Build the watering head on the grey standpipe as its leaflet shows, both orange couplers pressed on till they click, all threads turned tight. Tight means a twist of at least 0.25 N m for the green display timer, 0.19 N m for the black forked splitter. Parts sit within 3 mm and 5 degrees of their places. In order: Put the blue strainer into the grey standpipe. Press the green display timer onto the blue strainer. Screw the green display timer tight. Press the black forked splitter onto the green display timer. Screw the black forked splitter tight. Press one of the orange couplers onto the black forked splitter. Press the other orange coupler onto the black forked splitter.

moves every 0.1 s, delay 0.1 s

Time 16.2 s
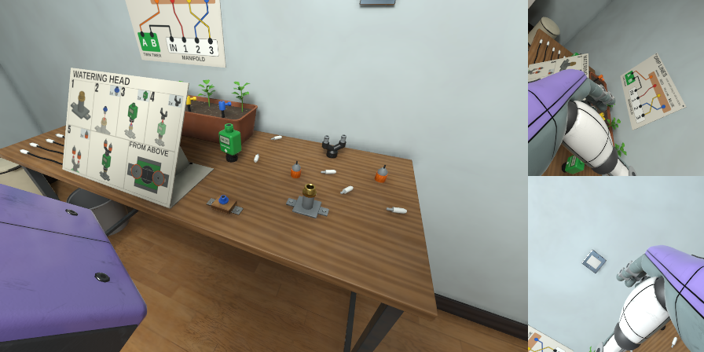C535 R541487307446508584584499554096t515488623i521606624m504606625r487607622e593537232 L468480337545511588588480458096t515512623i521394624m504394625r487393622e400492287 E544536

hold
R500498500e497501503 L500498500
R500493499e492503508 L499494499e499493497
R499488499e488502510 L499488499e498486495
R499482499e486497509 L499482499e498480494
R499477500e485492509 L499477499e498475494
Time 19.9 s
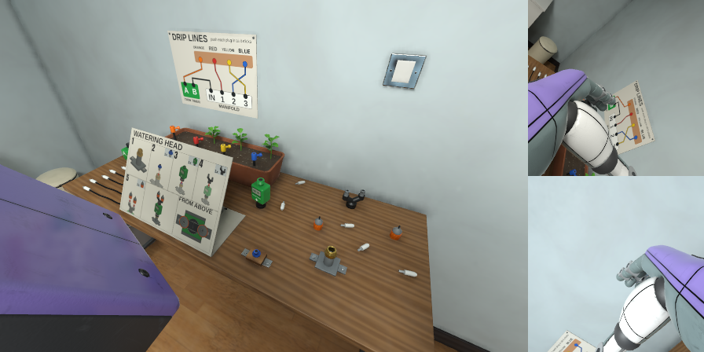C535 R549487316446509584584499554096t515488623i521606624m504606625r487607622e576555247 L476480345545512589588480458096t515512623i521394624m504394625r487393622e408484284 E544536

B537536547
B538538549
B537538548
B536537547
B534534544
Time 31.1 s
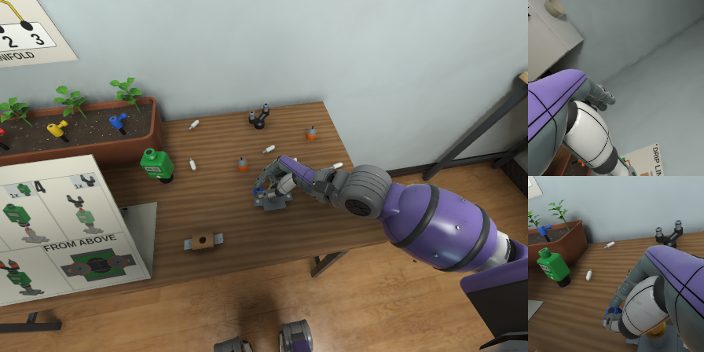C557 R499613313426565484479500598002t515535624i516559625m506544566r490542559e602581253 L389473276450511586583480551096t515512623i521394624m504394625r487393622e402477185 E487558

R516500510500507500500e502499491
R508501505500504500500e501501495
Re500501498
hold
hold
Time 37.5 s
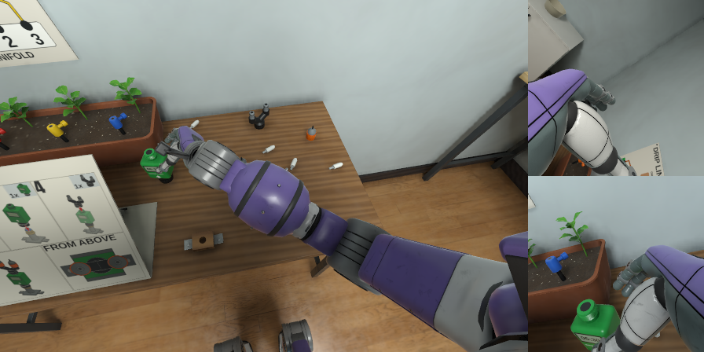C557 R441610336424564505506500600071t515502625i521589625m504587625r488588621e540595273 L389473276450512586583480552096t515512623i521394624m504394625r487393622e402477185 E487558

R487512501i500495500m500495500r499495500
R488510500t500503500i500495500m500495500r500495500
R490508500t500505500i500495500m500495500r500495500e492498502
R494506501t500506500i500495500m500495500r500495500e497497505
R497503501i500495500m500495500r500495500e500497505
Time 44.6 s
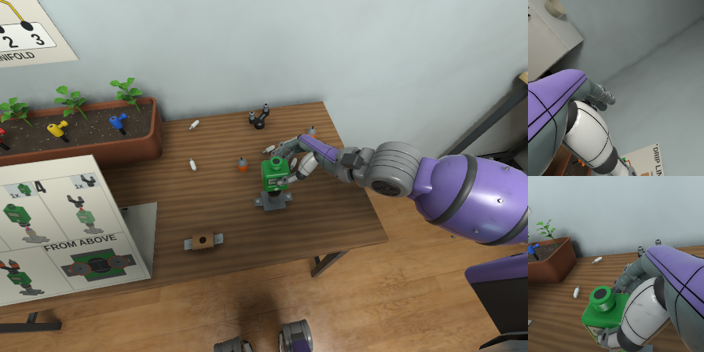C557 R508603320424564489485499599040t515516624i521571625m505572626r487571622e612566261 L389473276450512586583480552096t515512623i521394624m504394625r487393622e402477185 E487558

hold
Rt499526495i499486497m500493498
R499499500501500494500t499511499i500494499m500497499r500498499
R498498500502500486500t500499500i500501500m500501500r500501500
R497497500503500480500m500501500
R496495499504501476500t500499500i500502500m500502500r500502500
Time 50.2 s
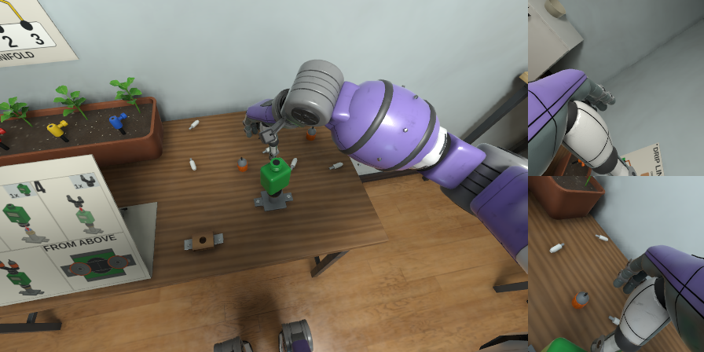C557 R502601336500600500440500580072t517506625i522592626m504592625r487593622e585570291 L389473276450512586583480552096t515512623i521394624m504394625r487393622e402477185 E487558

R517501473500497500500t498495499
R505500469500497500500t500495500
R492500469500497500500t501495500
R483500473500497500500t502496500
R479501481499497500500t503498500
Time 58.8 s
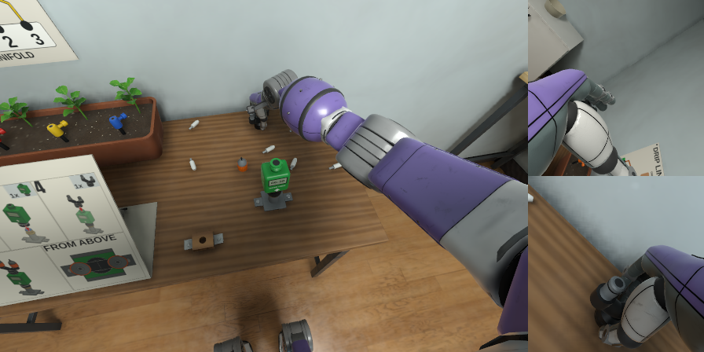C557 R497635388500600501459499591031t515521624i521569626m504566626r487565622e544569304 L389473276450512586583480552096t515512623i521394624m504394625r487393622e402477185 E487558

Rt501517496i499490498m500498498
Rm500496499
Rt501515497m500495499r500499500
Rt501514497i500490497
hold
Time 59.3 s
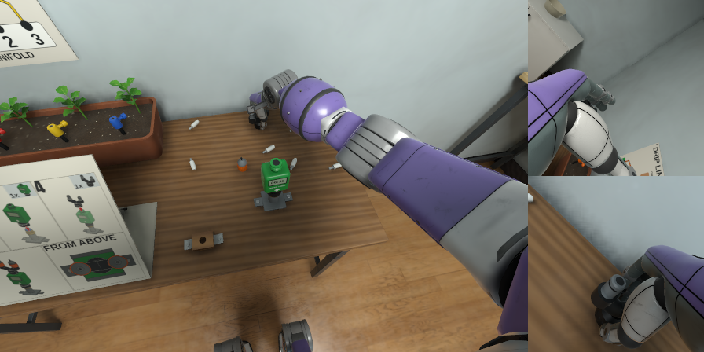C557 R497635388500600501459499591028t515524624i521568626m504566625r487561622e544569304 L389473276450512586583480552096t515512623i521394624m504394625r487393622e402477185 E487558

hold
hold
R500497500
R500493500
R501487497500497500500
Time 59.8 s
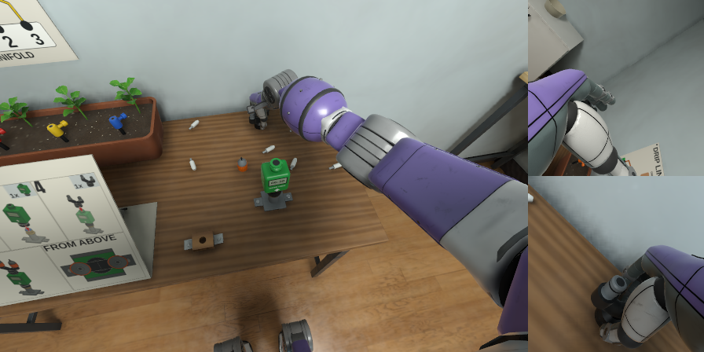C557 R497635388500600501459499591028t515524624i522567625m504566626r487561622e544569304 L389473276450512586583480552096t515512623i521394624m504394625r487393622e402477185 E487558

R502481493500493500500e521499501
R503476486500485500500
R504472479500478500500t501515497
R505472472499472500500t501517496i499489497m501495498
R506470468499467500500t502519495i499488496m501494497
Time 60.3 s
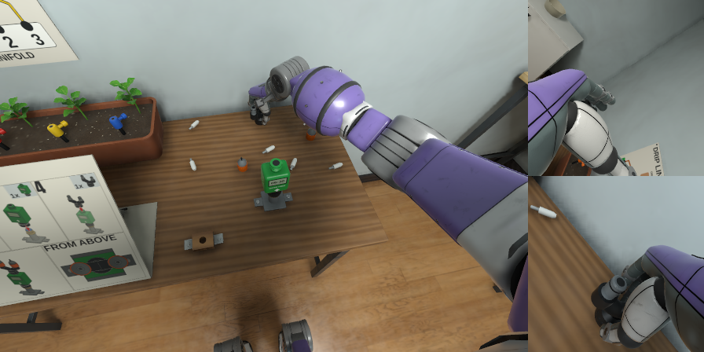C557 R498624383500600501442499581028t515524624i522567625m504566626r487561622e556569303 L389473276450511586583480552096t515512623i521394624m504394625r487393622e402477185 E487558

R506470466499465501500t502520495i499487497
R506470466499465501500
R505471467499465501500m500494498
R505469467499464500500
R504470467499465500500
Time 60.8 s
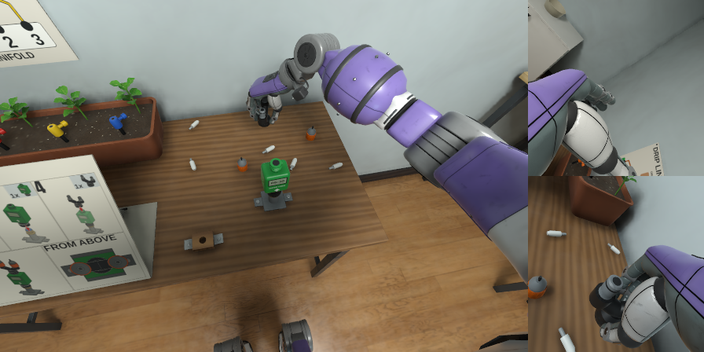C557 R501610367499600501408499539028t515524624i522567626m504566625r487560622e570566302 L389473276450511586583480552096t515512623i521394624m504394625r487393622e402477185 E487558

R504470467499465500500
R504469465499464501500
R504469466499464501500
R504472466499465500500
R503477467499466499500e495488508
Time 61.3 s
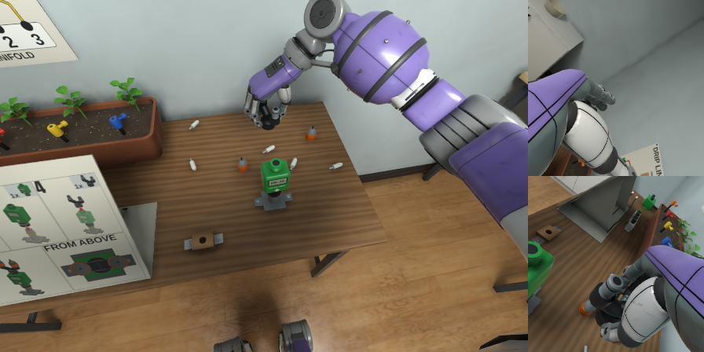C557 R503595349498600501403499476027t515524624i522567626m504566625r487561622e573560304 L389473276450511586583480552096t515512623i521394624m504394625r487393622e402477185 E487558

R503484467499465500500e493490508
R504492468499464500500e493494506
R504499468499465500500e495491506
R504504468499466499500e499485506
R504505471499469499500e500483506
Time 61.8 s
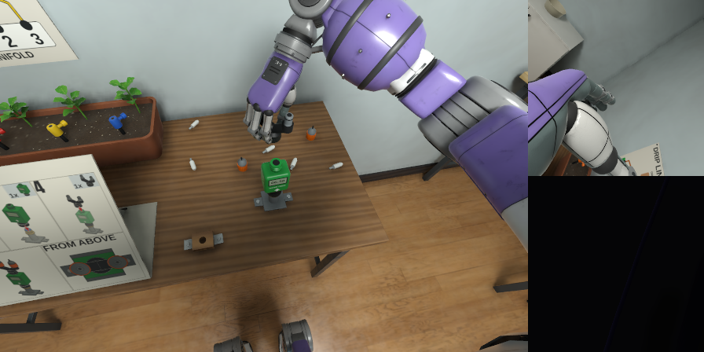C557 R505586330499600500440499420027t515524624i522567626m504566625r487561622e571555307 L389473276450512586583480552096t515512623i521394624m504394625r487393622e402477185 E487558

R503506476499474500500e499485506
R502504483499481500500e499489505
R502502490499488500500e499492503
R501501495499494500500
hold
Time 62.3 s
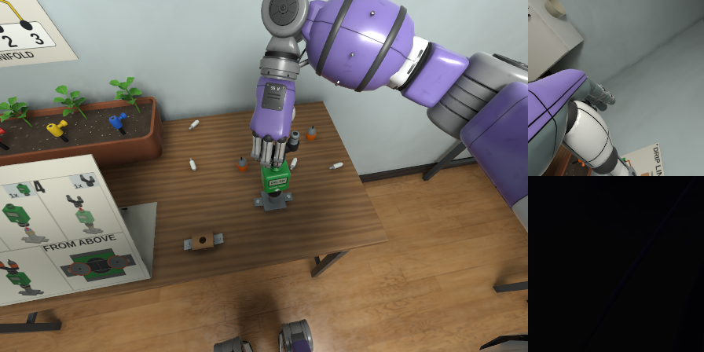C557 R507589319500600499478499402027t515524624i522567626m504566625r487560622e571548310 L389473276450512586583480552096t515512623i521394624m504394625r487393622e402477185 E487558

hold
hold
hold
R499501500499503498500
R499503501499506496500
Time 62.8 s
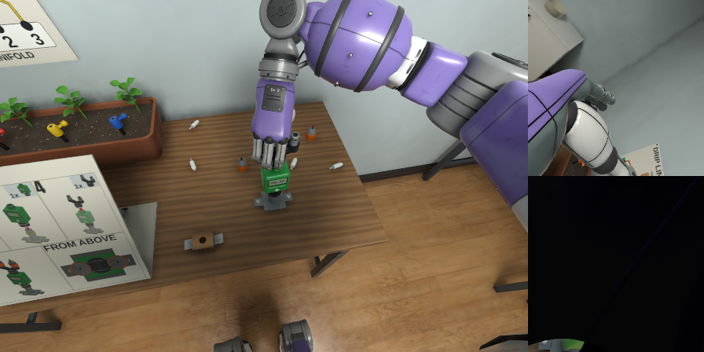C557 R507589319500600498479498402027t515524624i522567626m504566625r487560622e571548310 L389473276450512586583480552096t515512623i521394624m504394625r487393622e402477185 E487558

R499504501
R500505500
R500505499
R500505500
R500505500
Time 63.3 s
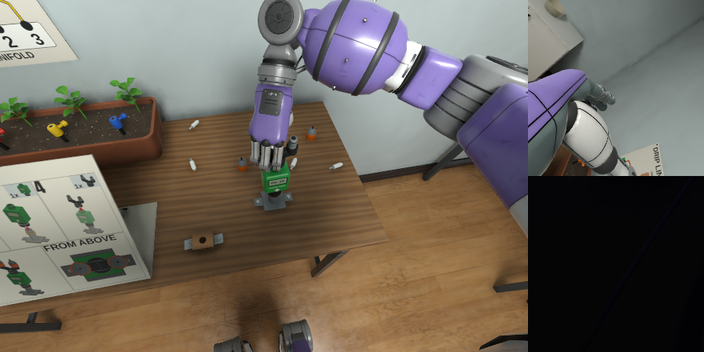C557 R507591319503600497474498403027t515524624i522567626m504566625r487560622e570549310 L389473276450512586583480552096t515512623i521394624m504394625r487393622e402477185 E487558

R500505500
R500505500
R500505501
R500505500t503520495i499486496
R500507500
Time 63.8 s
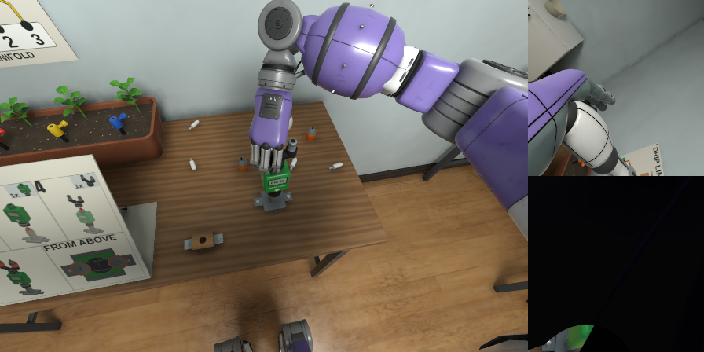C557 R507593319503600497474498403027t515524624i522567626m504566625r487560622e570550310 L389473276450511586583480552096t515512623i521394624m504394625r487393622e402477185 E487558

hold
R500499501
hold
hold
hold
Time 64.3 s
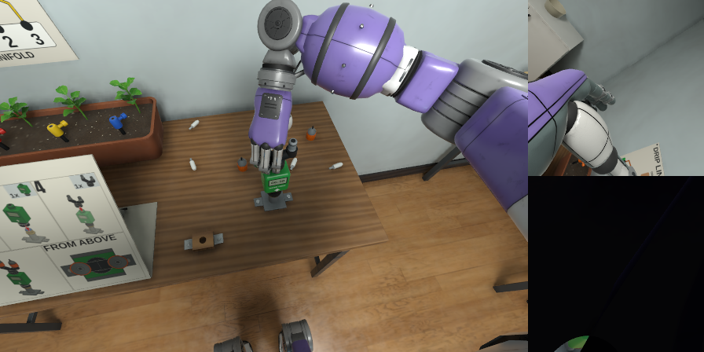C557 R507593319503600497474498403027t515524624i522567626m504565625r487560622e570550310 L389473276450512586583480552096t515512623i521394624m504394625r487393622e402477185 E487558

hold
R500501500
R501501500500503500500
R501500500500510500500
R501500500500518500500
R500501501500524500500
R500501501500528500500
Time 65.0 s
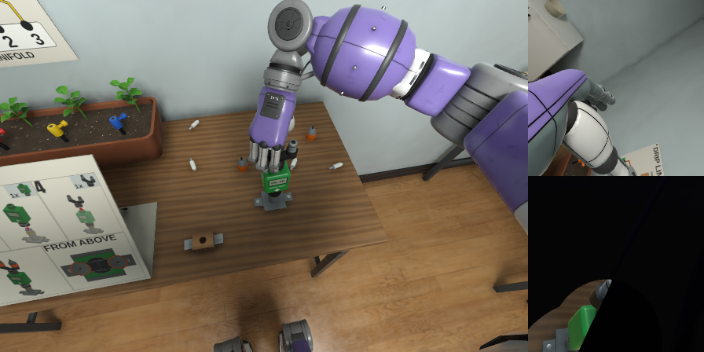C557 R507593319503600497457498410027t514524624i522567626m504566625r487560622e573551308 L389473276450512586583480552096t515512623i521394624m504394625r487393622e402477185 E487558

R501501501500529500500
R501501501500528501500
R501500501500524501500e522498489
R500500500500518500500
R500500500500509500500
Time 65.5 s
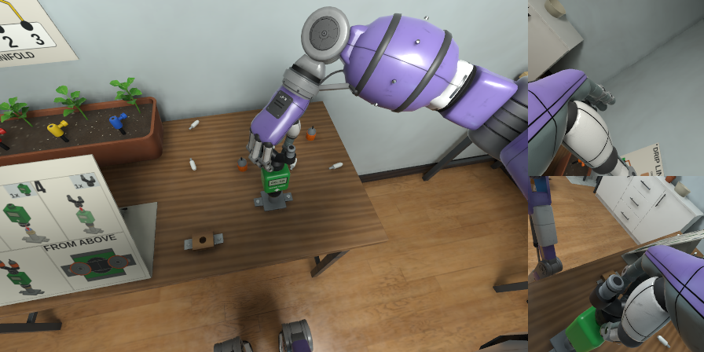C557 R507593319501600496421498439027t514525624i522568626m504566625r487560622e585552302 L389473276450511586583480552096t515512623i521394624m504394625r487393622e402477185 E487558

hold
hold
R500495500t504516496i498487496m500495498
R501489500501500500500t502507499i499495499m500498500
R501482500502500500500t500499500i501500500m501500500
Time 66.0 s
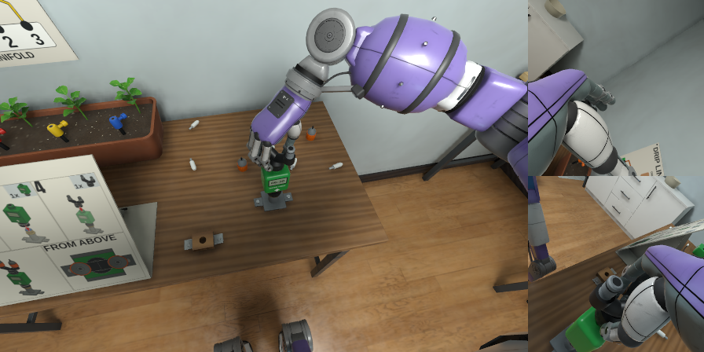C557 R507593319501600496418498443027t514524624i522568626m504566625r487560622e587551301 L389473276450512586583480552096t515512623i521394624m504394625r487393622e402477185 E487558

R501475500502500500500i501501500m500501500r500501500
R501473499502500501500t499496500i501503500m500502500r500500499
R501471499503501501500t499496500i500504500m500503500r501498498
R502483494502503500500t500495500i500505500m500505500r501502499
R501494489500506500500t500491500i499509500m500511500r501511499
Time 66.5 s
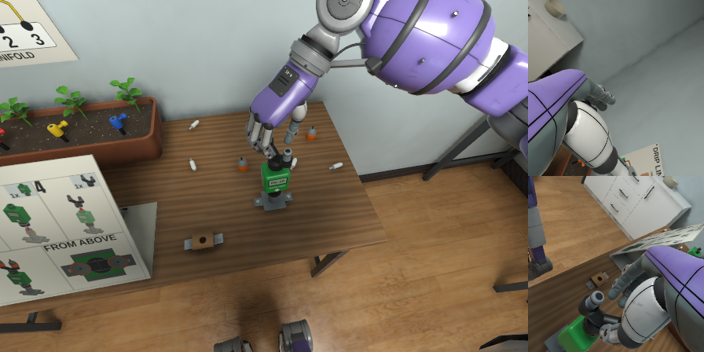C557 R507580319500600501417500444033t514522624i522571626m504569626r487565622e588547302 L389473276450511586583480552096t515512623i521394624m504394625r487393622e402477185 E487558

R498500483500508500500t501487500i499513499m500515499r500517500
R493501479500508500500t501484500i499516499m500517499r500522500
R487501477500508500500t501486500i500514500m500515500r500519500e503499498
R481500479499508501500t500492500m500509500e497500502
R474500486500508501500t500497500e489502507
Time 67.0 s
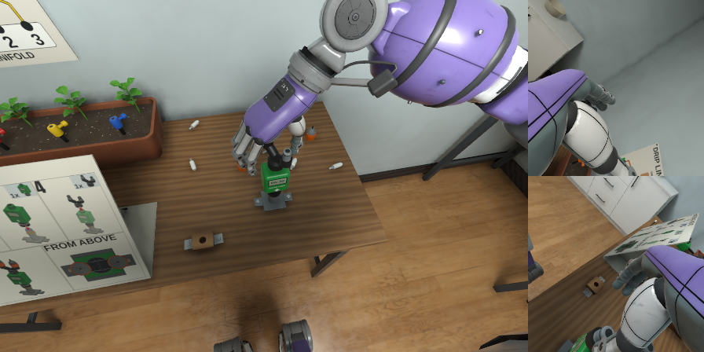C557 R504580309501600501410501456074t514501624i521591626m504590625r488590622e592547300 L389473276450511586583480552096t515512623i521394624m504394625r487393622e402477185 E487558

R470500495500507500500
R469500507500507500500
R473500517500508501500t500504501
R481500526500508501500t500505501
R491500532500508500500
